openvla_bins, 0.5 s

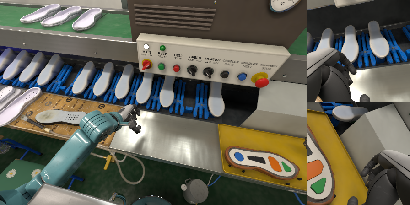R 570 198 457, 15 62 77, -12 -77 63, 30, tips 16 16 107, 16 78 107, 6 43 74. L -58 82 556, 50 52 69, 10 76 -64, 31, tips 16 -15 107, 16 -78 108, 7 -43 74. Base. Head 12 50. Camera 588, 0 -64 -77

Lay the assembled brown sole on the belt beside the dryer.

128 128 128 128 128 128 80 128 128 128 128 128 128 128 128 128 128 128 128 128 128 128 255 129 149 141 132 107 142 126 84 170 128 128 128 128 128
